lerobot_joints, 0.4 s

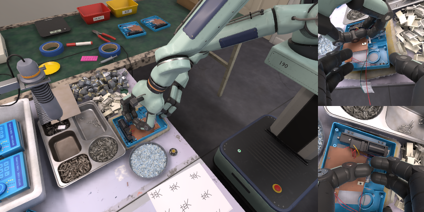R joints -16 62 -36 84 -7 16 77, 775 -323 34, 39 -21 -90, 15 -95 28, 0, tips 0 -11 158, 15 8 159, -15 11 160. L joints -64 105 -36 37 -49 56 157, 680 -335 46, 80 16 -58, 3 -97 -24, 69, tips 0 46 177, 15 -44 178, -15 -47 178. Torso joints 504. Camera 932 65 582, -38 -54 -75, -84 54 3
{"right_j1.pos": -15.5, "right_j2.pos": 62.4, "right_j3.pos": -35.6, "right_j4.pos": 84.4, "right_j5.pos": -7.3, "right_j6.pos": 15.8, "right_j7.pos": 77.2, "right_grip.pos": 0, "right_thumb_x.pos": 0.0, "right_thumb_y.pos": -10.9, "right_thumb_z.pos": 158.3, "right_index_x.pos": 15.2, "right_index_y.pos": 8.2, "right_index_z.pos": 158.9, "right_middle_x.pos": -15.2, "right_middle_y.pos": 10.5, "right_middle_z.pos": 160.3, "left_j1.pos": -63.9, "left_j2.pos": 104.6, "left_j3.pos": -36.5, "left_j4.pos": 37.3, "left_j5.pos": -49.3, "left_j6.pos": 56.5, "left_j7.pos": 157.3, "left_grip.pos": 46, "left_thumb_x.pos": 0.0, "left_thumb_y.pos": 46.4, "left_thumb_z.pos": 176.7, "left_index_x.pos": 15.2, "left_index_y.pos": -44.4, "left_index_z.pos": 178.0, "left_middle_x.pos": -15.2, "left_middle_y.pos": -46.7, "left_middle_z.pos": 178.1, "t1.pos": 504.2}

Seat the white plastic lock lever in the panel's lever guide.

{"right_j1.pos": -15.5, "right_j2.pos": 62.4, "right_j3.pos": -35.6, "right_j4.pos": 84.4, "right_j5.pos": -7.3, "right_j6.pos": 15.8, "right_j7.pos": 77.2, "right_grip.pos": 8, "right_thumb_x.pos": 0.0, "right_thumb_y.pos": -17.7, "right_thumb_z.pos": 158.5, "right_index_x.pos": 15.2, "right_index_y.pos": 16.6, "right_index_z.pos": 159.9, "right_middle_x.pos": -15.2, "right_middle_y.pos": 16.6, "right_middle_z.pos": 160.2, "left_j1.pos": -63.9, "left_j2.pos": 104.6, "left_j3.pos": -36.5, "left_j4.pos": 37.3, "left_j5.pos": -49.2, "left_j6.pos": 56.4, "left_j7.pos": 157.4, "left_grip.pos": 45, "left_thumb_x.pos": 0.0, "left_thumb_y.pos": 45.0, "left_thumb_z.pos": 176.3, "left_index_x.pos": 15.2, "left_index_y.pos": -44.4, "left_index_z.pos": 178.1, "left_middle_x.pos": -15.2, "left_middle_y.pos": -45.4, "left_middle_z.pos": 178.1, "t1.pos": 504.2}
